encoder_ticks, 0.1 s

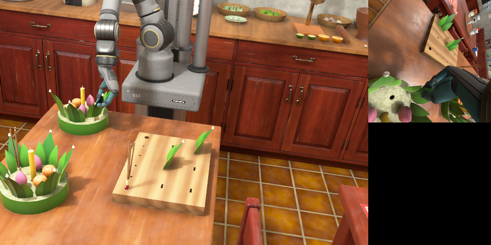R joints 105 26 91 131 -29 29 -59, 402 -106 108, 10 -46 -88, 58 75 -32, 1, tips 12 30 104, 18 44 106, 4 45 105. Torso joints 513. Camera 1451 230 678, -87 -6 -49, -12 99 9
3246,2346,3089,3537,1723,2378,1382,1,12,30,104,18,44,106,4,45,105,513

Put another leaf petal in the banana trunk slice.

3210,2342,3044,3546,1713,2351,1386,1,13,34,104,18,41,105,4,44,105,513
